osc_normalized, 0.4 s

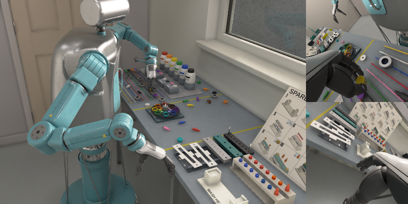R 321 -495 59, 0 0 -100, 100 0 0, 96, tips 15 -12 123, 23 106 124, 6 106 125. L 307 229 57, 0 1 -100, -15 99 1, 18, tips 15 -30 125, 24 -62 126, 6 -63 126. Base. Camera 302 -1274 725, 1 89 -45, 100 -1 1

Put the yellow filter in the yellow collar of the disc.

[0.000, 0.000, 0.000, 0.000, 0.000, 0.000, -1.00, 0.000, 0.000, 0.000, 0.000, 0.000, 0.000, 0.000, 0.000, 0.000, 0.106, -0.542, 0.016, -0.013, -0.007, 0.202, 0.94, 0.000, 0.000, 0.000, 0.000, 0.000, 0.000, 0.000, 0.000, 0.000, 0.000, 0.000, 0.000]
